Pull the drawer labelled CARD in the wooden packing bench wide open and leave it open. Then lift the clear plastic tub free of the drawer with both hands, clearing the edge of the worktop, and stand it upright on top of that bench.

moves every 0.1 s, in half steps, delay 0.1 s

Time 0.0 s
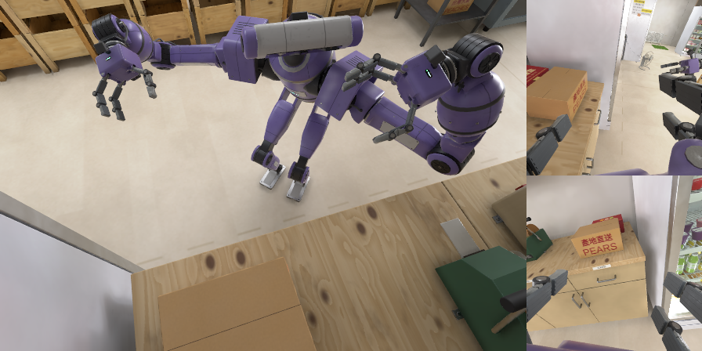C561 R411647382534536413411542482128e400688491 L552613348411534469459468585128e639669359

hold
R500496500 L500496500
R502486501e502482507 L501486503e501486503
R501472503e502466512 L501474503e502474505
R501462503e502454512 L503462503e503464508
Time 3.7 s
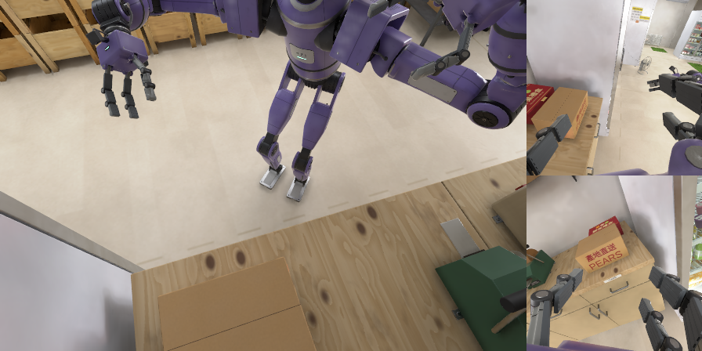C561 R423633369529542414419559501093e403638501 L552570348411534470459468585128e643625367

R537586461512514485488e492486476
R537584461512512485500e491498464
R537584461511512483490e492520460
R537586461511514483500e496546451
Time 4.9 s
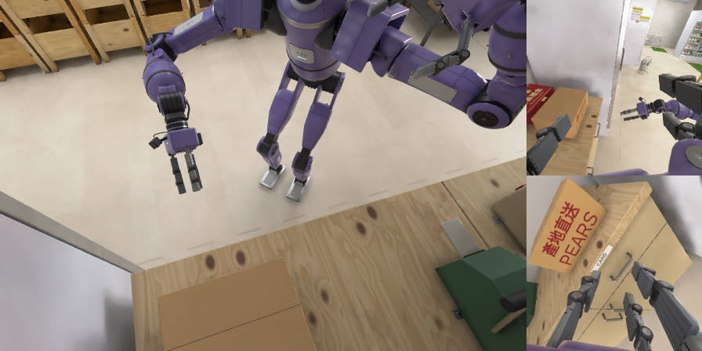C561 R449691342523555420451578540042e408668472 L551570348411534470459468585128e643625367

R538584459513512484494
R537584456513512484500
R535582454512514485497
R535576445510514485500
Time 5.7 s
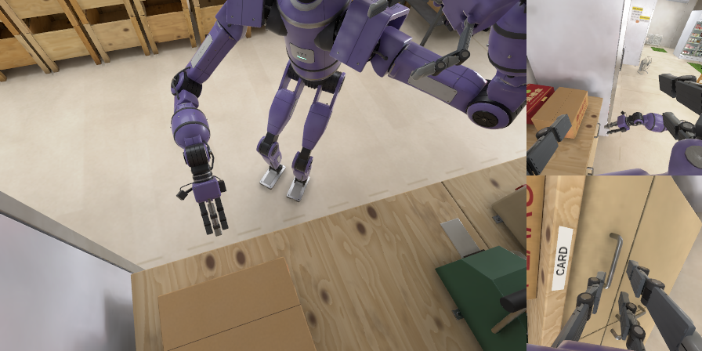C561 R464724320523563426478577559029e429690449 L552570348411534470459468585128e643625367

R506518474
R501506487501502498500
hold
R498500499
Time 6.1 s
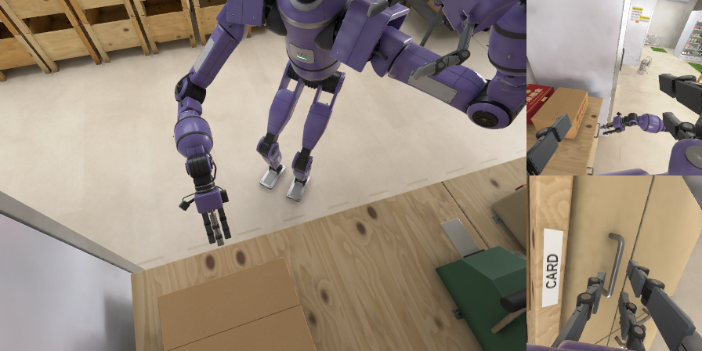C561 R466727314523564427481577561029e433691442 L552570348411534470459468585128e643625367

hold
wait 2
R502510490
R505522476
R506528468
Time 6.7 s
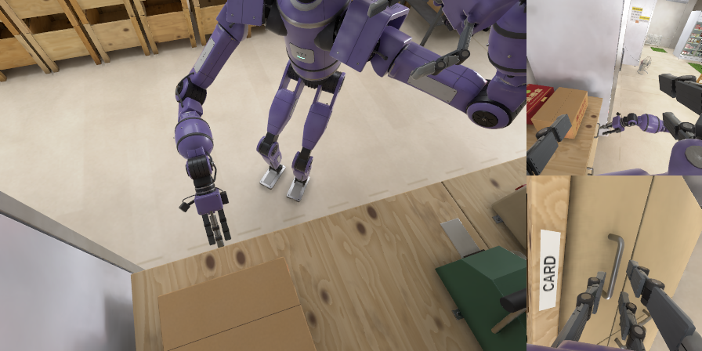C561 R466729313523564427481577561029e434691441 L552570348411534470459468585128e643625367

R507528466499500502500
R507524472
R506518481
R502508490
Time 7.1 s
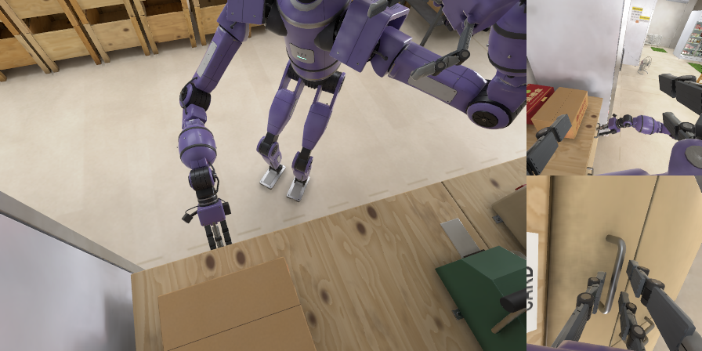C561 R468735306523564427480577561029e438692435 L552570348411534470459468585128e643625367

hold
hold
R500500500500500500471
hold
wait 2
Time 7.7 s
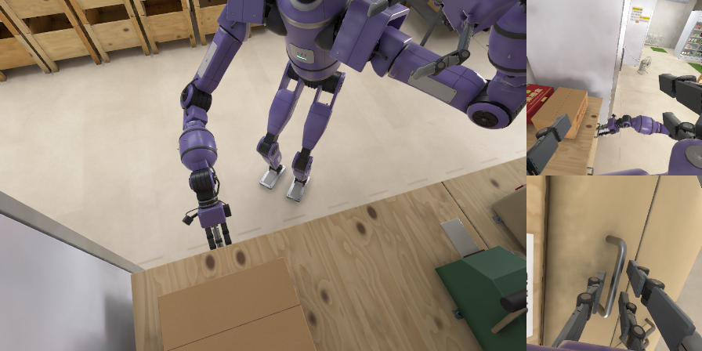C561 R468736305523564427481577561029e439692434 L552570348411534470459468585128e643625367

hold
hold
hold
hold
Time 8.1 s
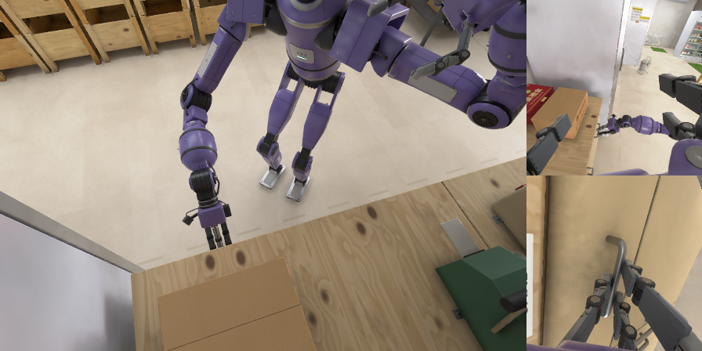C561 R468736305523564427480577561011e440692434 L552570348411534470459468585128e643625367

R499500504
R493500517
R487500538
R479500563
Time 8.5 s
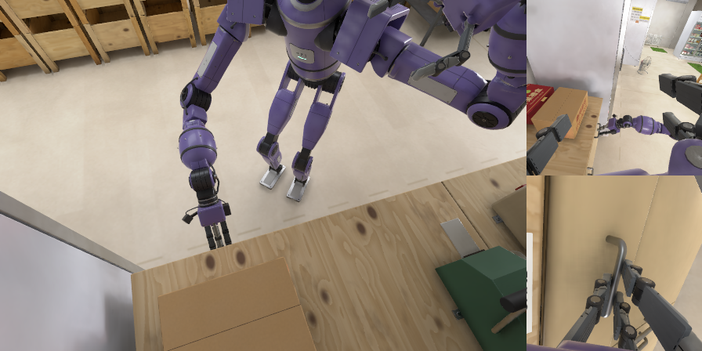C561 R467736308523564427480577561011e439692435 L552570348411534470459468585128e643625367

R475500580
R471500590e460500585
R469500595 L499500502
R468500597
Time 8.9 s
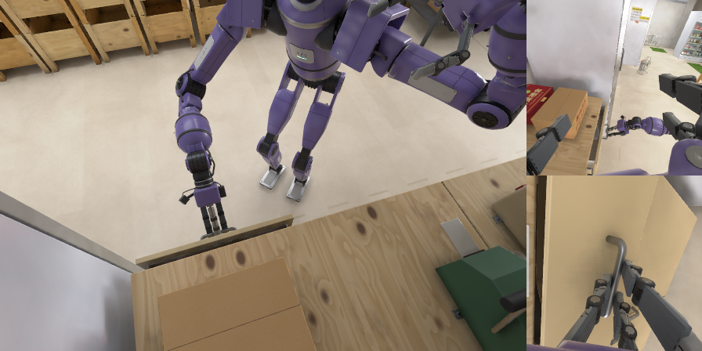C561 R462736326523564426480577561011e432694451 L552570348411534470459468585128e643625367

R468500597
R468500597
R468500597e468470593
R468500597e468460593
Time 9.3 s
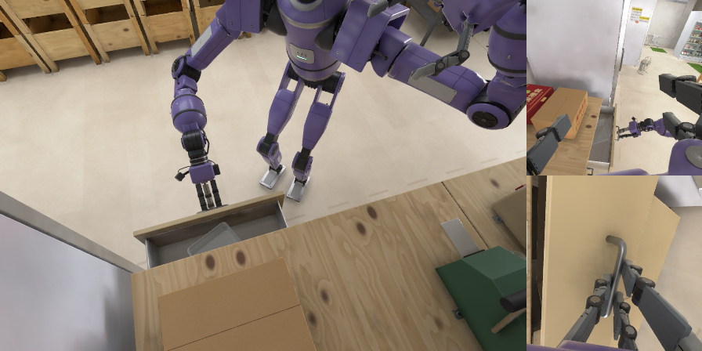C561 R455736347523564426480577561011e425692473 L552570348411534470459468585128e643625367

R467500599e473456590
R467500599e477450590
R469500595e480444584
R471500585e482444572
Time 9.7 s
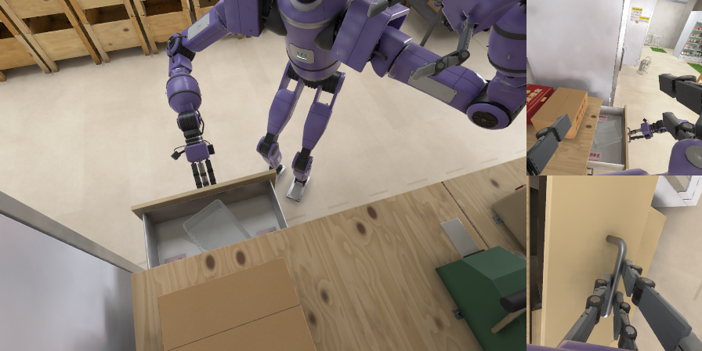C561 R448736369523564426481577561011e419682494 L552570348411534470459468585128e643625367

R476500572e485448559
R481500553e488456541
R485500537
R489500523
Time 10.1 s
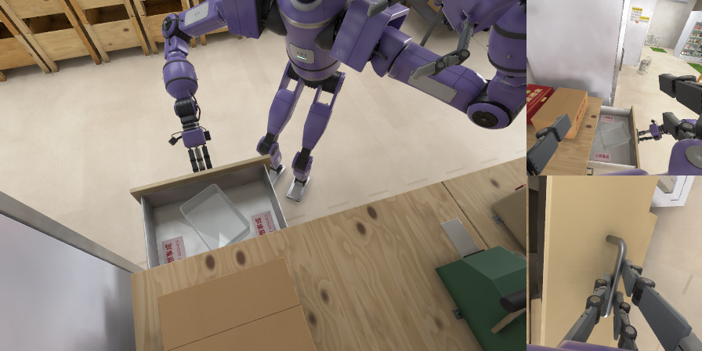C561 R444736383523564426481577561011e416671507 L552570348411534470459468585128e643625367

R491500518
hold
hold
R495500507
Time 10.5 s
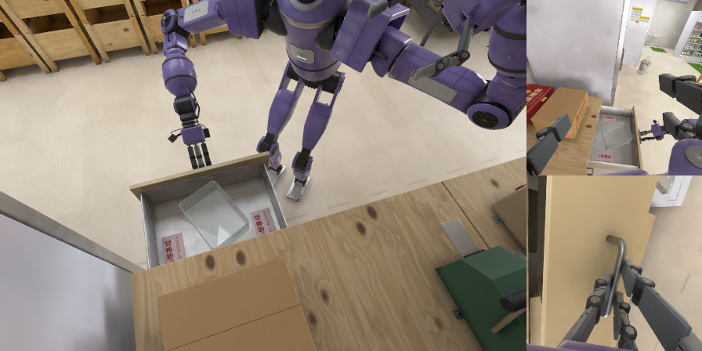C561 R443736386523564426480577561011e415668510 L552570348411534470459468585128e643625367

hold
R495500507502500501517 L499502502
L492518499502498501500
L485536494504496501493
L476558490506494500500
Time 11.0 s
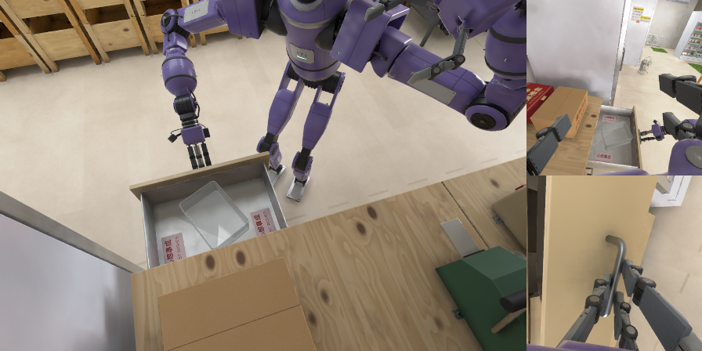C561 R443736386523564427480577561018e415668510 L550573347411534469458467585128e643627367

R498500499 L469576486509494499488
L464586482513492501500
L462592483513492501488
L461592485513492501500
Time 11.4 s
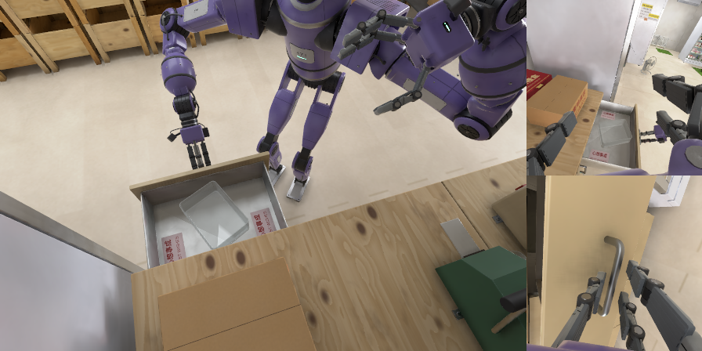C561 R442736387523564427480576561028e415667510 L543590344413536467454460579114e642637367

R499496502 L459592484513490499493
R496484509499496504500 L456592485516488498500
R491468518499488508500 L454590486519486497490
R487450523497480514500 L451586487521484495500
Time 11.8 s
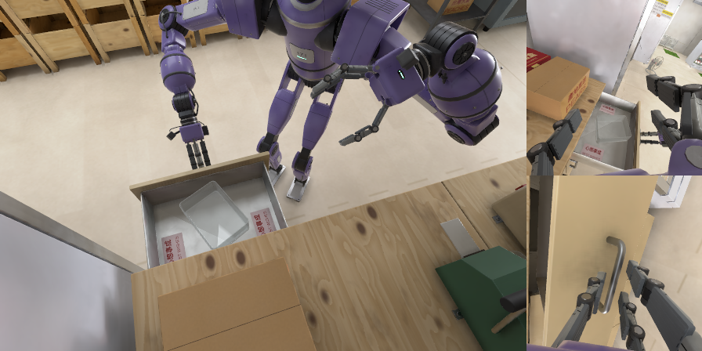C561 R442733388523565427477576560028e414665511 L534611341416541464447452570101e643647370

R486440520495476517500e457386489 L450582491524482492489
R489438506494474519500e460386471 L450570495525480491500e494442478
R490442492494472521503 L452556501524480488492
R491450484496474520500 L459540505522482489500
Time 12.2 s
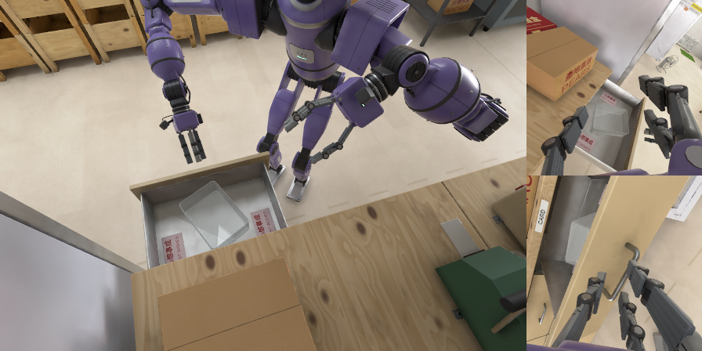C561 R439720391527565429456574551028e406643508 L522628339424552461435444552083e643640368

R494458483498476516500 L468530509519482490500
R497460481497478514500 L475526509517482490493e468428472
R498462478494478515500 L475522509517484490500e449480454
R497466475496478516500 L473522509515484489500e429518440
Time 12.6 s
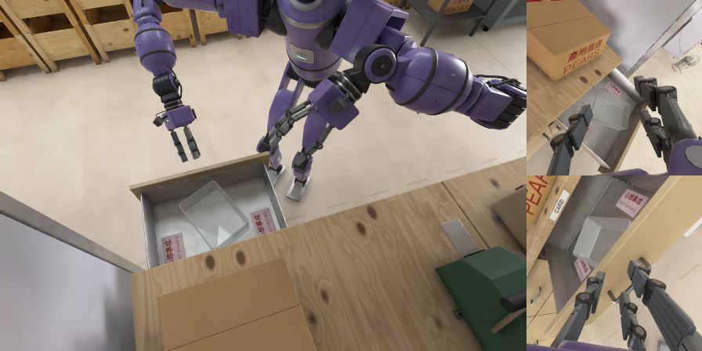C561 R437711387531567433439568540031e402630501 L515635341434564460425444534071e638621362

R497462471496478516500 L470530512516482487493e410530434
R496454462495474517500 L460538519517480485500e394528432
R495452453494472519503 L454546523517478483494
R496452445494472521500 L452552524516476481500
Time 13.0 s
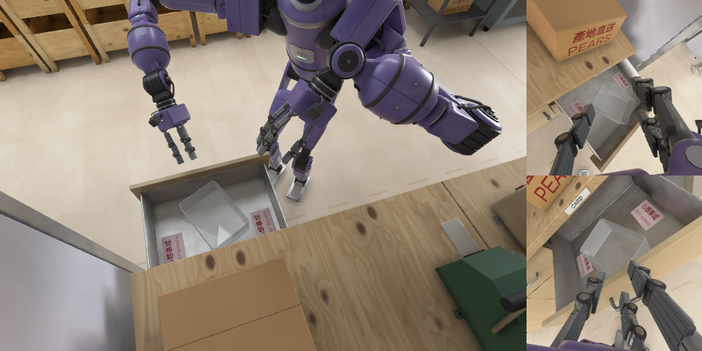C561 R437701379534569437424560524031e401630498 L507643344447575460416449515062e619626348

R497460437494472521500 L450560523514474480494
R498472428492472520500 L449568525513474479500e372512471
R500486429490472520503 L447574526511474478496e383490480
R500500440489472522500 L446580522508474480500e395472488
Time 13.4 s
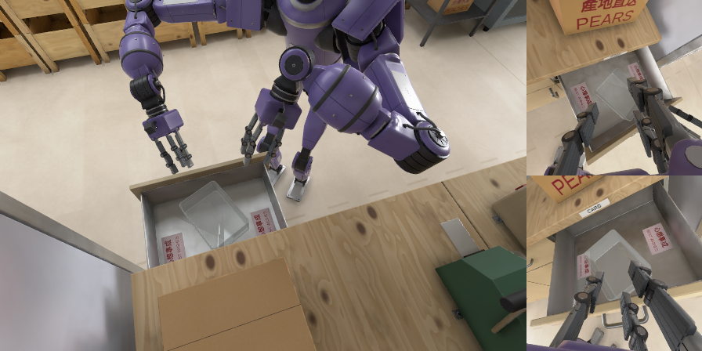C561 R436694365537572441412548503036e400639486 L496657350468586460408462493050e590631337

R499510454489472522500 L450584519508474480496e401468495
R498512471490472520500 L454586514506474481500e405482501
R497516480492472520500 L457590511504476480500e406502508
R496522477492470520500 L460592508501476481497e408510515
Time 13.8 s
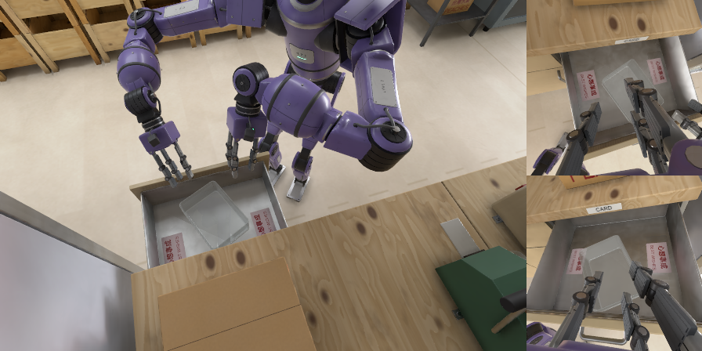C561 R436696356538573444408533479037e400647475 L485676353491591460407478472044e567625336

R497536469493470519503 L467596502498474482496e415528520
R497548460491470518500 L472598495497474481500
R499554454490470520500 L477598493497474481500
R498558450492472520500 L480598490494472483500
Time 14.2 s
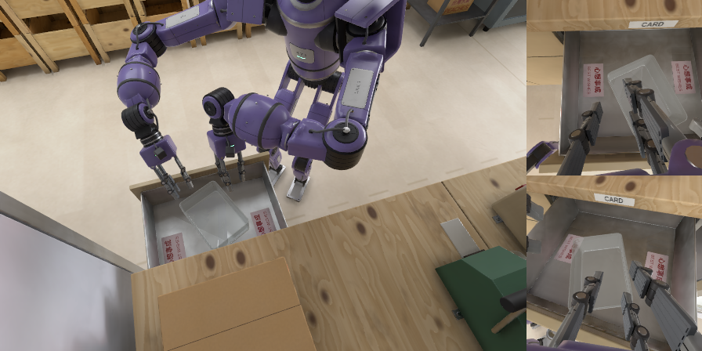C561 R436705348541575448412517456038e403654465 L478697353514590459412492453040e547631340

R499556448493474519500 L485590488491474484500
R498552450493476517500 L487576489491478486500
R499542459495480513500 L490558492493484491500
R500528472496486509500 L493540497496490494500
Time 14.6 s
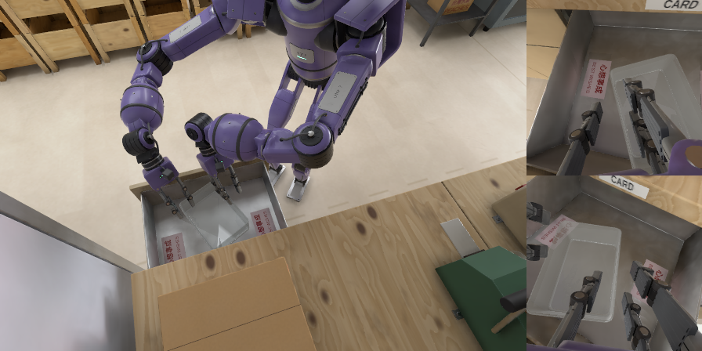C561 R436717337541578453422504438040e408662452 L474715350533584457422499438040e532643348

R500514483497494507500 L496524499499494497500
hold
L500502500
R500500500500500500500
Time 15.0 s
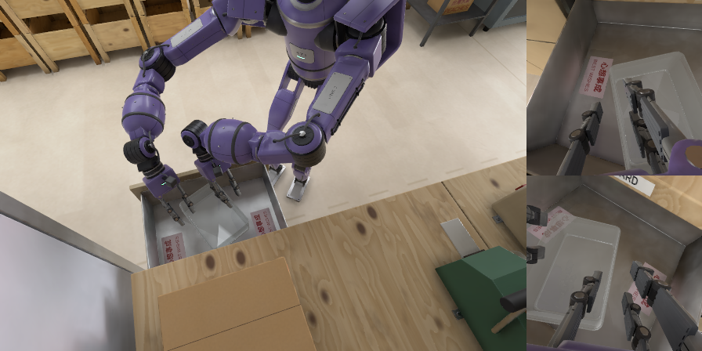C561 R436720334540579453424500434040e411663446 L474720350537583458425500434040e529647351

hold
hold
R505516493 L505516493
R511534487 L511534487
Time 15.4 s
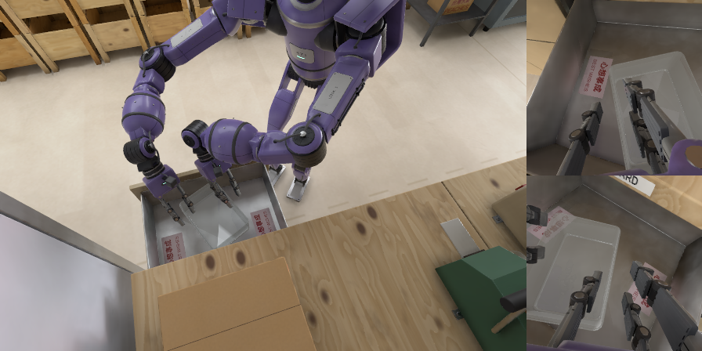C561 R436720333540579453425500434040e411664446 L474720350536583458424500435040e529647351

R518548481 L521548480
R520554478 L521556478
R522558477 L522558477498500499500
R521554478 L521554478
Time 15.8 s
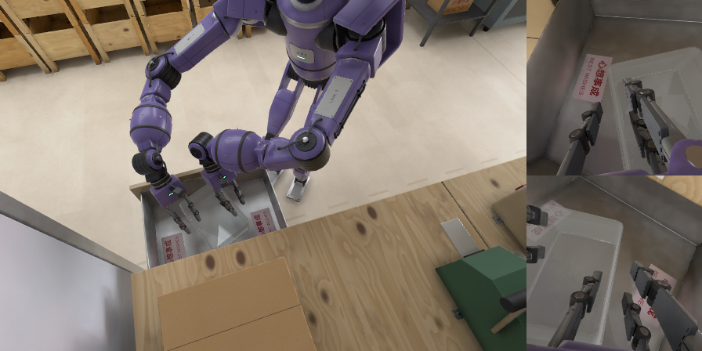C561 R440731329541579454425500434040e415668442 L478731345537583458425500434040e532652351

R517542483 L517542483
R511528489 L511528489
R504514495 L504514495
hold
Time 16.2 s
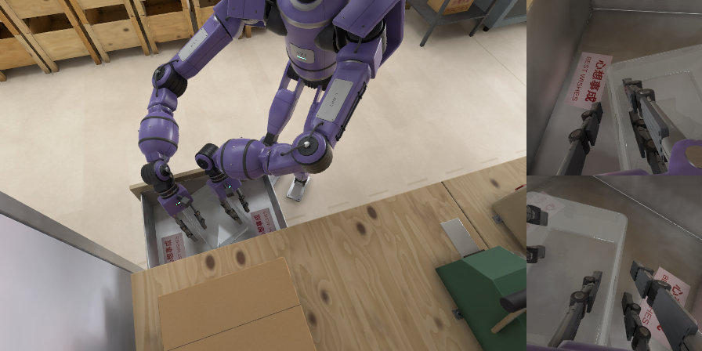C561 R443739326541579453425500434040e420673437 L481739342537583458424500434040e534656351

hold
R499500502500500500460 L500498500500500500460
hold
R500500500 L500500500
hold
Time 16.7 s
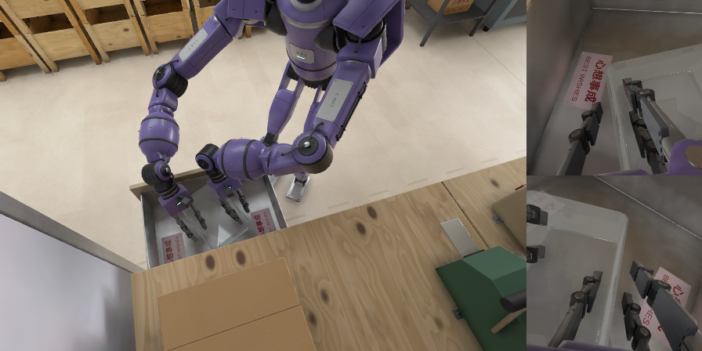C561 R443739326540579453425500434037e420673437 L481739342537583457424500434038e535656351

hold
hold
R498496499500502500500 L500496500500502500500
R497480501500508500500 L503480493500508500500
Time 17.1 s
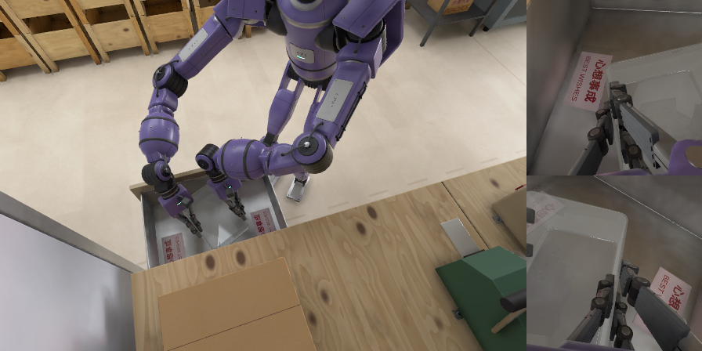C561 R443739326541579453425500434002e420673437 L481740342537583458424500435002e535656351

R495460502500514500500 L504462484500514500500e515464478
R494440504500520500500 L504442478500518500500
R493426508500522500500 L503428475500522500500
R492414510500524500500 L501416477500524500500
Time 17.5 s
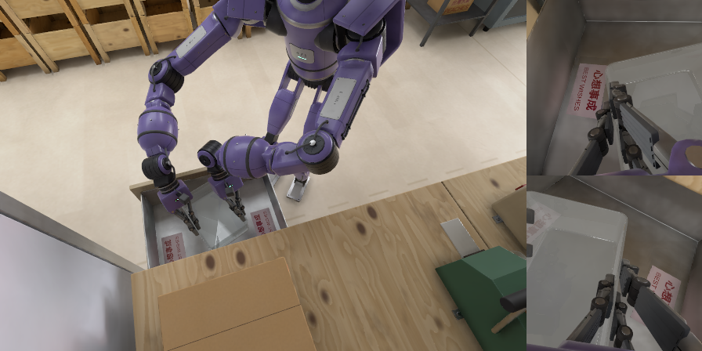C561 R443732327536579450418500442002e416670441 L482732339532583454418500442002e538650347

R493408512500524500500 L502410479500524500500
R497404514500522500500 L503406482500522500500
R501404513500518500500 L505404487500518500500
R504402510501514498500 L508404490500514500500
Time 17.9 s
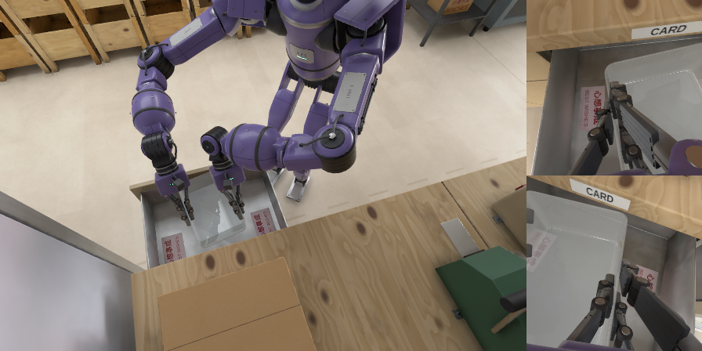C561 R441712329525579444409500459002e409661447 L482712334523583449409499459002e545636341

R507404509501510498500 L510406491500510500500e531436487
R508414507500510500500 L511416494501508498500e523440492
R506430507500508500500 L509430495501506498500e519442495
R505450504 L506452496500504500500e512450498
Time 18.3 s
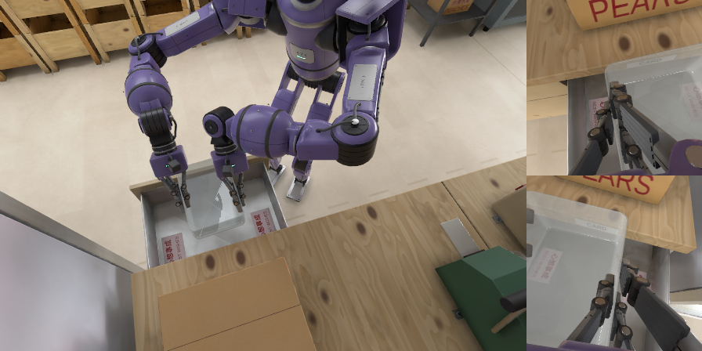C561 R443691332520579442405500468002e406652447 L484691332518583446405500468002e551623339

R501468503500502500500 L503468497500502500500e509464499
R500486500500502500500 L503484499e502480501
hold
hold
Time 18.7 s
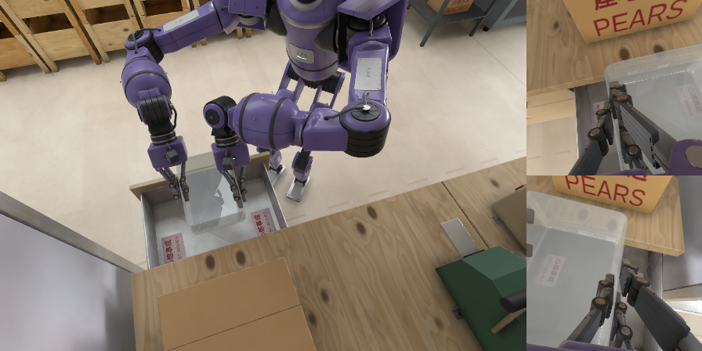C561 R444684332519579441405500470002e405649447 L485684332517582446405500470002e553615338

hold
R520500499 L522500498
R545500496 L546500497
R570500491 L571502494
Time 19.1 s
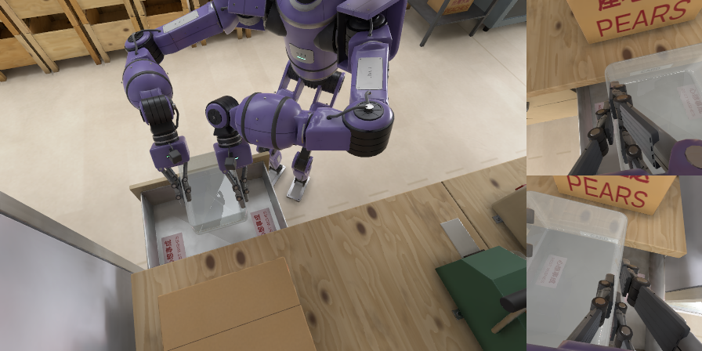C561 R447684332519579441405500470002e405649446 L488684332517582446405500470002e554614338

R586500489500498500500 L589502492502498501500
R597500489 L598502491e595488494
R601500488500498500500 L604500492501498498500e601484499
R604500487 L607500491501496498500e605486505
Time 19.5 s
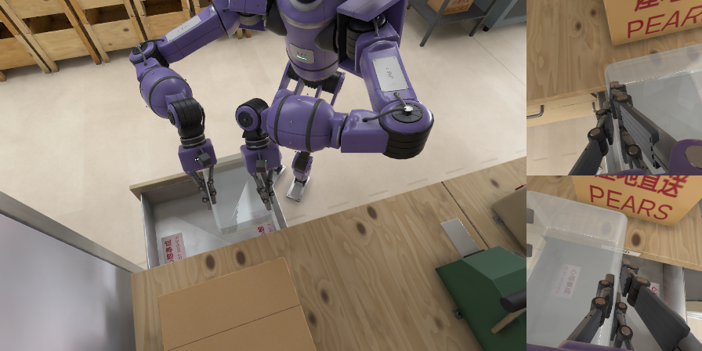C561 R466684330519579441405500469002e410652437 L508684330516583446405499470002e572613336

R605502486500498500500 L608502489e604486513
R602500480500498500500 L605500484
R601500478500498500500 L603502478
R600500471 L602502471501498498500
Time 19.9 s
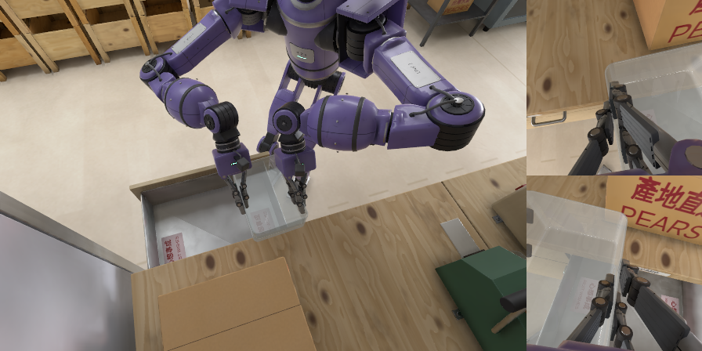C561 R490684326520579442405500468002e419656423 L531684327517583446405499468002e596610339

R597500461 L599500462
R591500450 L593500451
R586500441 L588500440
R578500432 L581500431500500500500
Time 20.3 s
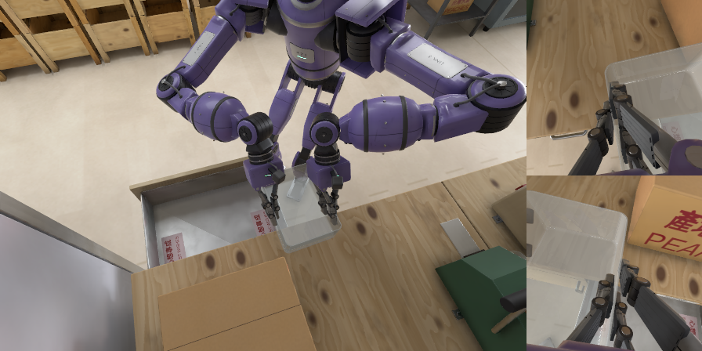C561 R511684317520579442406500467002e434658407 L552684318518583447405500468002e619607349

R573500425498502499500 L574500422
R564498420 L567500417500502500500
R558498418 L562500415
R553498420497504501500 L555500416500502500500e515490517
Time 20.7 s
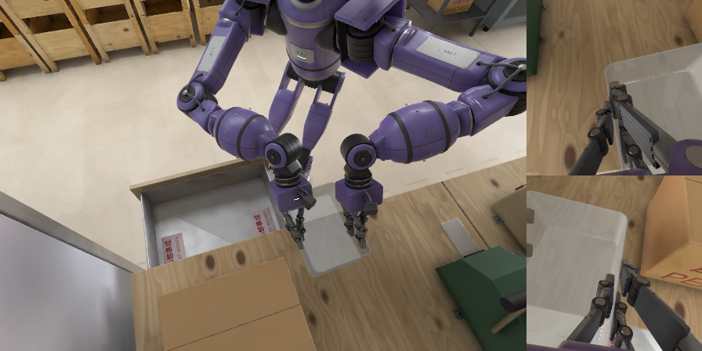C561 R527685301520580443405501468002e453655394 L568685302517583447405500469002e632605359

R549500425 L551502421
R541506434 L543508429498502499500
R532516446496502499500 L536516441
R518528466 L521528463
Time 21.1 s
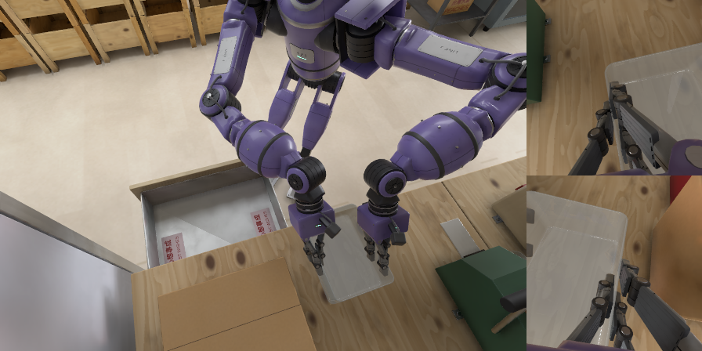C561 R538686286519579442405500469002e471649386 L579686286516583447405499470002e634604362

R506536485497502501500 L508536484
R500532496 L500532494
R496524499 L499524497
hold
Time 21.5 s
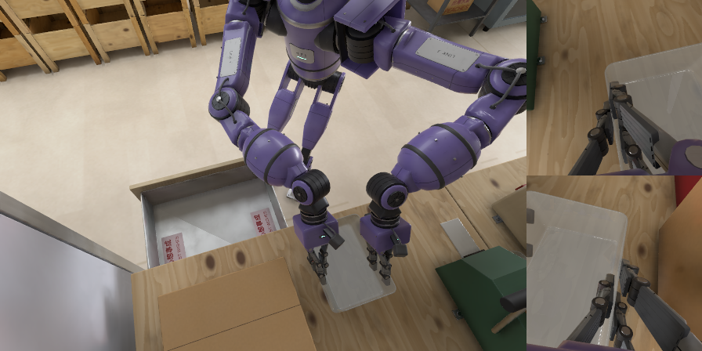C561 R540693282518579441405500470002e477651385 L581693282517583446405500470002e633606360

R497504501 L500504500
hold
hold
R498504499500500500534 L501504498502500501534
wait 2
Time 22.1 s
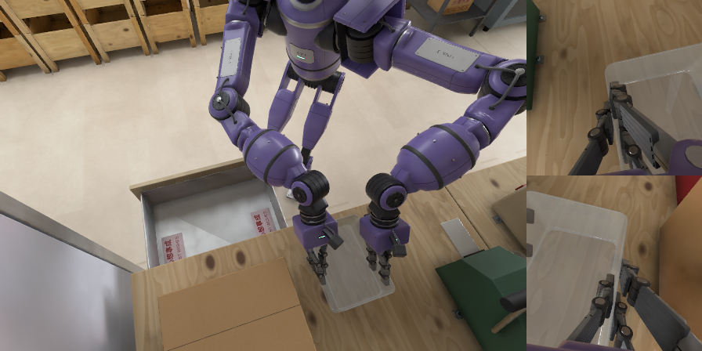C561 R540693282519579441405500470002e477651385 L581693282516582446405499470002e633607360

hold
L496502499
hold
hold
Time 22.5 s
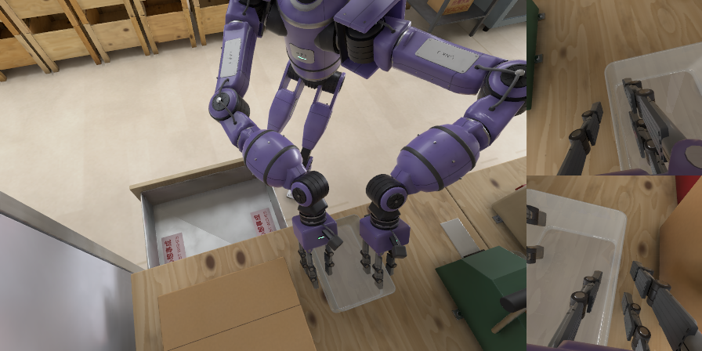C561 R539694282518579441405500470040e477652385 L581694282516583447405500470040e633607360

hold
R499490502 L500490500
R498472506 L499470504
R496448509 L496448511
